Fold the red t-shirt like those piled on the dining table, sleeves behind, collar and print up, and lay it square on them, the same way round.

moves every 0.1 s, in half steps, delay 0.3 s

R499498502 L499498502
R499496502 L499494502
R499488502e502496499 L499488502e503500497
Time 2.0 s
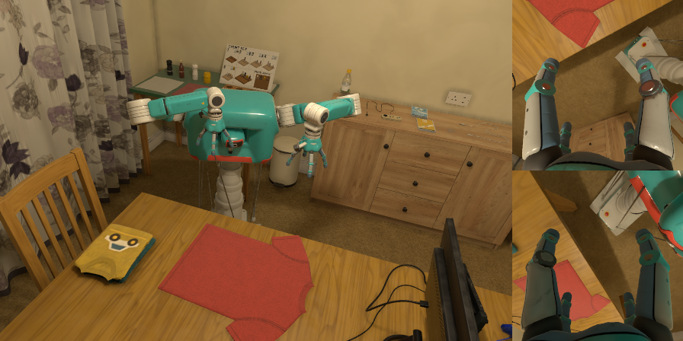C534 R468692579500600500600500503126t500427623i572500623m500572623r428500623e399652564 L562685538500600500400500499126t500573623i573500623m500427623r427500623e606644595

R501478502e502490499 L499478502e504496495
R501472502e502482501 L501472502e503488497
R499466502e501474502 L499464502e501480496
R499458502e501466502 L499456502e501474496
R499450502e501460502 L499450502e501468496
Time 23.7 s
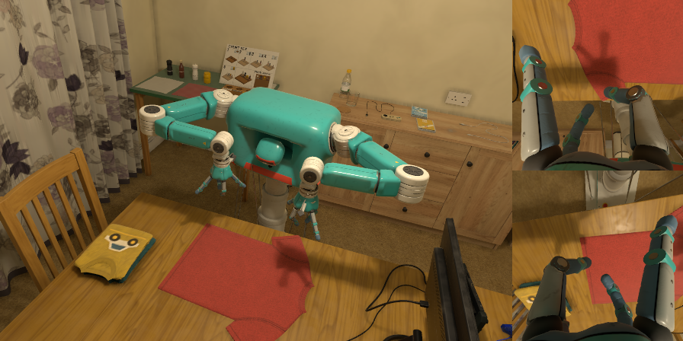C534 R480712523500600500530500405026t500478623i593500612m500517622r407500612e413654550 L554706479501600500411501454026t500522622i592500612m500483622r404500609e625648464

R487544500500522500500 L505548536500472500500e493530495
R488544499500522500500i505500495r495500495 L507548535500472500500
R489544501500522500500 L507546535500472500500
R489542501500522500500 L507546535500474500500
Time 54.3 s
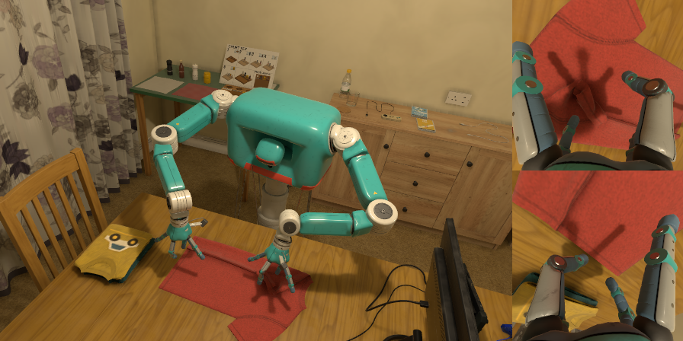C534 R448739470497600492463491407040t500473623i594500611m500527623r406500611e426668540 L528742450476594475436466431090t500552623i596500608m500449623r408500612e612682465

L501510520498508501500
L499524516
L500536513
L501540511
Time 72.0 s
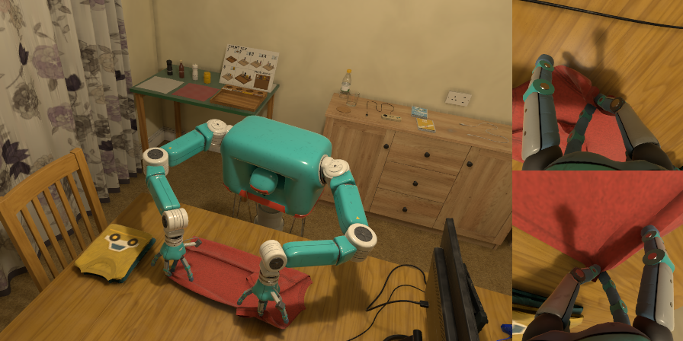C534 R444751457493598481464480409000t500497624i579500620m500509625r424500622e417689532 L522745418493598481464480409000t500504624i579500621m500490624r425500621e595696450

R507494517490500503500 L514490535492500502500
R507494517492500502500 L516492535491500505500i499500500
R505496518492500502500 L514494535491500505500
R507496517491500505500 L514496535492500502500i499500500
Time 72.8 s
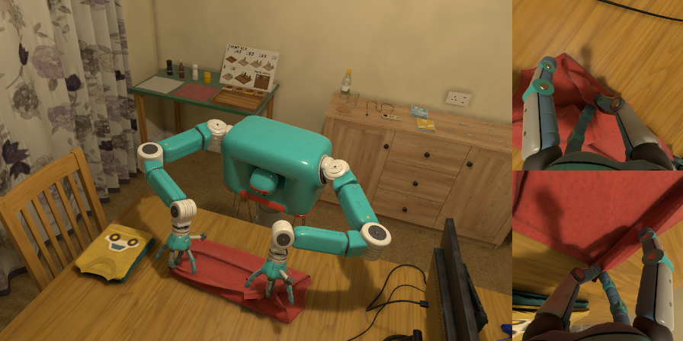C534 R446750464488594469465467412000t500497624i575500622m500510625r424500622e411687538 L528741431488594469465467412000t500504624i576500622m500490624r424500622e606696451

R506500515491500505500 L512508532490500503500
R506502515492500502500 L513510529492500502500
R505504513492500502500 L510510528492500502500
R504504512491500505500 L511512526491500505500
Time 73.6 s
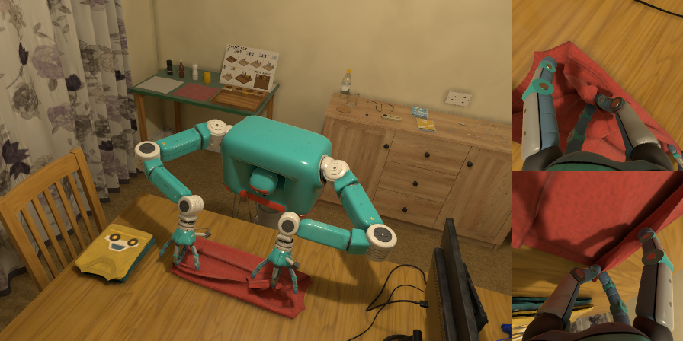C534 R448751469483589458467455417000t500497624i575500622m500510625r424500622e407689542 L533744444483589458468454417000t500504624i575500622m500490624r424500622e613699453

R502508508493498504500 L506520515491502505500
R501506506493500504500 L506518511493502504500
hold
R501498502498500501500 L501500502
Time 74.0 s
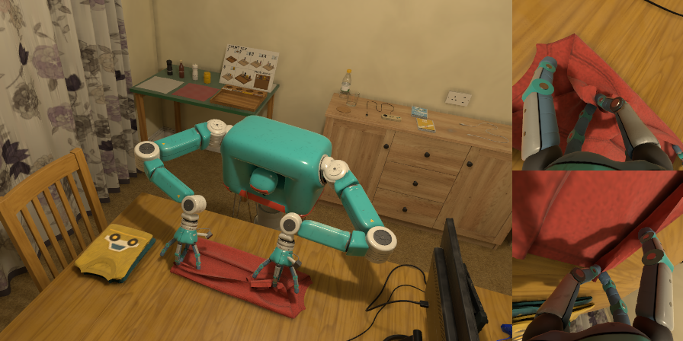C534 R448753470481586452468449420000t500497624i575500622m500510625r424500622e407689543 L534749447482586452469449420000t500504624i575500622m500490624r424500622e614702454

hold
L501498502
R501498502 L501498502
hold
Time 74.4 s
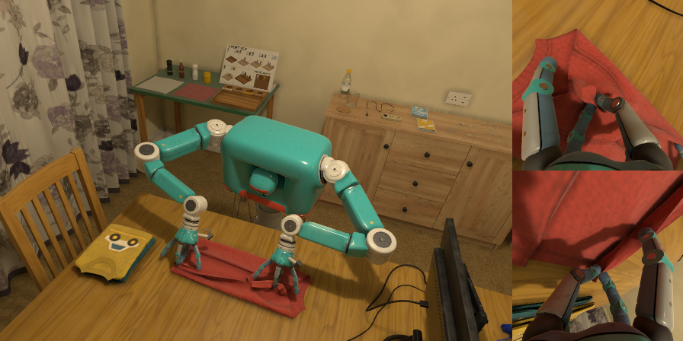C534 R448754471480584449469445422000t500497624i575500622m500510625r424500622e406691543 L534751448480584450469446422000t500504624i575500622m500490624r424500622e615705455

L501498502
R503498505498500501500 L502502504498500501500
R504500507496500502500 L503504505496500502500
R503502510496500502500 L502506508494500501500
R502502508496500500500 L501506506
L502502504498500501500
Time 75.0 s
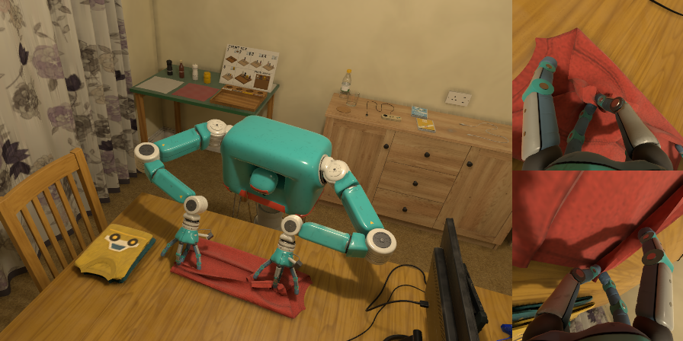C534 R449754471480583448470445422000t500497624i575500622m500510625r424500622e406691543 L535752449480583449469445422000t500504624i575500622m500490624r424500622e615705455

R501498502498500501500
hold
hold
hold
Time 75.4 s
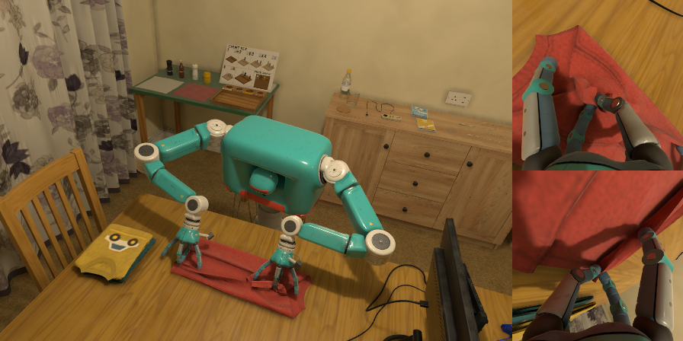C534 R449755472479582447470443424000t500497624i575500622m500510625r424500622e406692544 L535753450479582447470443424000t500504624i575500622m500490624r424500622e615707455

R502494504504500498500t500523482i502500499m500464470r499500499 L502496504502500499500t500476481i502500499m500532473r499500499
R504492507505500497500t500502495i508500496m500487489r491500495 L503492505504500498500t500497494i509500496m500509491r491500495
R502490508505500497500t500475501i516500491m500521499r488500493 L502490508505500497500t500523501i515500491m500475501r484500491
R501492506506500499500t500454500i515500491m500537499r484500490 L502490508505500497500t500544500i515500491m500458500r481500488
R503492505506500499500t500453500i511500492m500544501r486500490 L501492506506500499500t500546500i513500490m500455501
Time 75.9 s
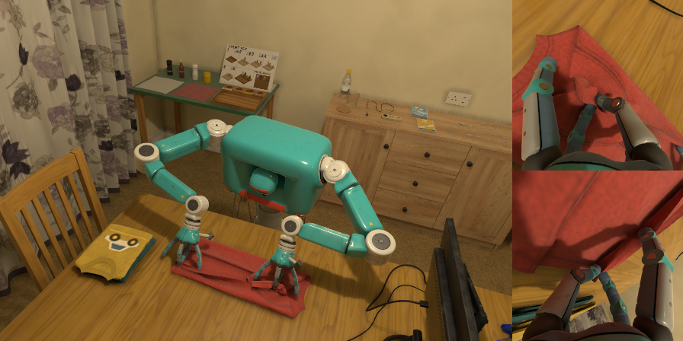C534 R449754473479582447470443423000t500497624i575500622m500510625r424500622e406692544 L535753450479582447469443423000t500504624i575500622m500490624r424500622e615706455

R505490504505500497500t500471498i508500494m500533499 L503492505506500499500t500528499i509500493m500471499r493500494
R502492508507500496500t500483498m500516498r495500496 L503492505505500497500t500512498m500488498
R502496508506500499500t500488499i505500497m500506499r497500498 L501490506505500497500
R502496508506500499500t500490499 L502490508507500496500
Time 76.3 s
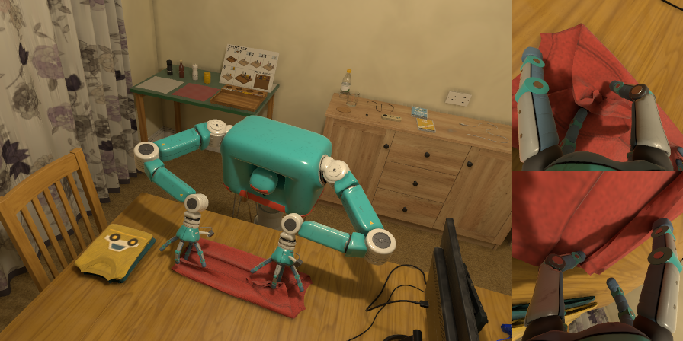C534 R450753474481585451469447421060t500462624i590500613m500536625r410500613e406690544 L535752451481585451469447421066t500540625i591500613m500460625r407500611e615705455

R504494507507500496500 L504490507507500496500
R500492504507500496500t500494500 L502490504508498498500
R501488502510500497500t500497500i501500499 L500488500510498497500
R501486502512500496500t500503501 L502486499513498495500
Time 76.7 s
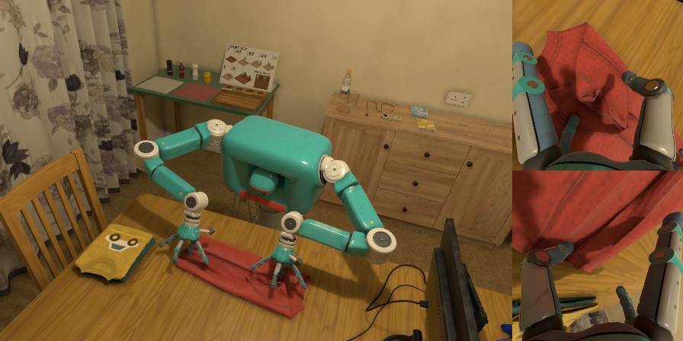C534 R450752475482587455468452419091t500447622i596500608m500552623r403500608e406689544 L536750452482588455467452419090t500551623i596500609m500448623r404500609e614704455

R502484504515500494500t500506501 L500484500515498494500
R501486502515500494500 L498484501517498493500
R503484501517500493500 L497484499517498493500
R501484502519500492500e510484488 L497484499519498492500
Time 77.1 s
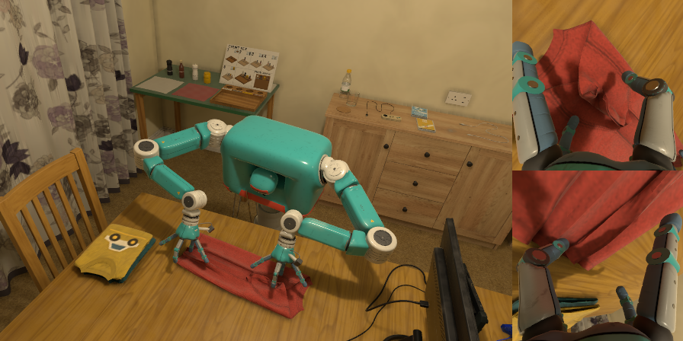C534 R450750476485591461467459415096t500442622i595500610m500552623r404500608e406687543 L536749453485591462467459415090t500552623i596500608m500448623r404500609e614702454

R500484500519500492500t500501500 L497484499520498494500
R500486500519500492500 L497484499520498494500
R500486500520500492500 L499486498521496493500
R500486500520500492500 L498488496521494493500
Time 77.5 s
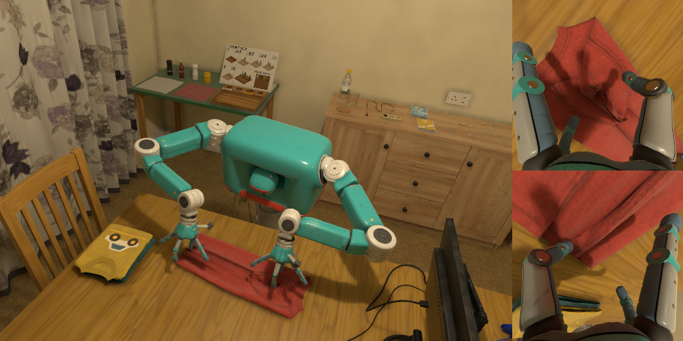C534 R451748476490596473465471411091t500448623i595500610m500552623r404500608e407684542 L536746452491596474467472410090t500552623i596500608m500448623r404500609e612700453

R499488498520500492500 L496488497520494494500
R499488498521502493500 L495488496520494494500
R501488497521502493500 L495488494521492493500
R501490497519500492500 L495490494520492494500
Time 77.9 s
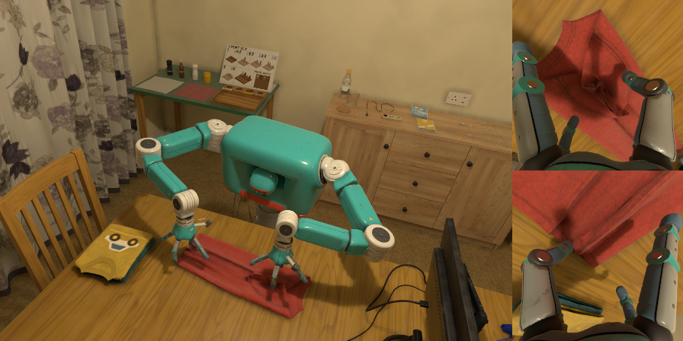C534 R451746476496599488464487408090t500448623i595500610m500552623r404500608e409683539 L535744452496599489469488406090t500552623i596500608m500448623r404500609e609698452

R499490498519500492500 L495490494520494494500
R497492499517500493500 L495492494518494495500
R498492496517500493500 L494492492518494495500e482488496
R498492496515500494500 L495494491516494496500e486482496
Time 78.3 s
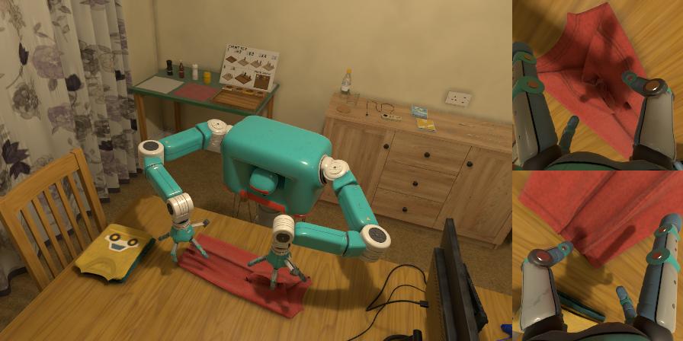C534 R451744476502600503463504407090t500448623i595500610m500552623r404500608e413684536 L534742451500600504473504404090t500552623i596500608m500448623r404500609e606698451

R501492497515500494500 L494494492514494497500e486484496
R501494497513500495500 L495496496514496497500
R501496497512500496500 L495496496512498496500
R500496500 L498496496505498497500
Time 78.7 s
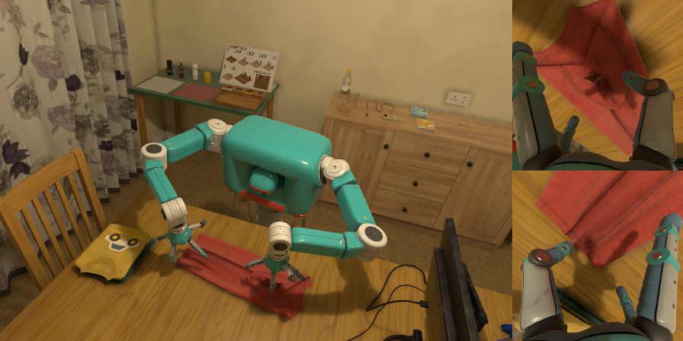C534 R450743475507599516464517408090t500448623i595500610m500552623r404500608e417684532 L533741450504598517478518404090t500552623i596500608m500448623r404500609e602696450

hold
hold
hold
hold
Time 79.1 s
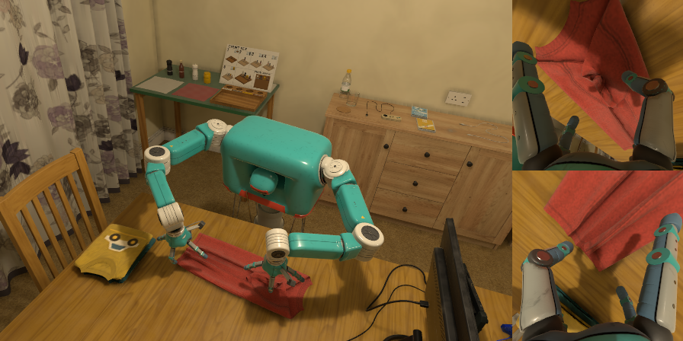C534 R450742475510597524465526410090t500448623i595500610m500552623r404500608e420685529 L532741448506597525480526405090t500552623i596500608m500448623r404500609e600695450

hold
R507500510502502499500 L501504506503500501500
R514504518504504498500 L500512509504500500500
R519508524505504497500 L499518512506500499500
R521510527507506496500 L499520514508500498500
